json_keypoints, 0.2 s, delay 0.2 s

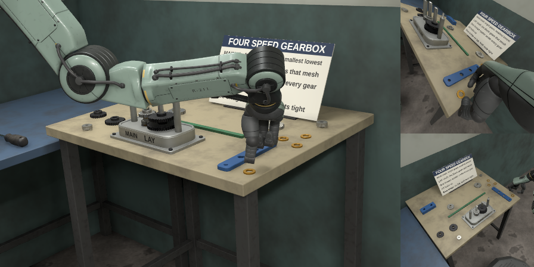R 473 -365 38, -7 11 -99, 86 51 0, 16, tips 22 31 128, 23 82 130, 8 52 89, -13 49 79. Base. Camera -426 -1104 494, 67 67 -32, 69 -72 -6
{"arm": {"points": [480.8, -378.9, 157.3, 457.1, -374.6, 38.4, 488.2, -355.9, 38.4], "thumb": [22.2, 31.5, 128.4], "index": [23.0, 81.5, 130.5], "middle": [8.3, 52.2, 89.3], "ring": [-13.5, 48.6, 79.4]}, "base": [0.0, 0.0, 0.000]}

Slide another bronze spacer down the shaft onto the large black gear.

{"arm": {"points": [484.4, -377.7, 152.6, 461.0, -374.5, 33.5, 492.3, -355.7, 33.5], "thumb": [22.1, 31.5, 128.3], "index": [22.9, 81.7, 130.5], "middle": [8.3, 52.3, 89.1], "ring": [-13.4, 48.3, 79.3]}, "base": [-0.1, 0.0, 0.000]}
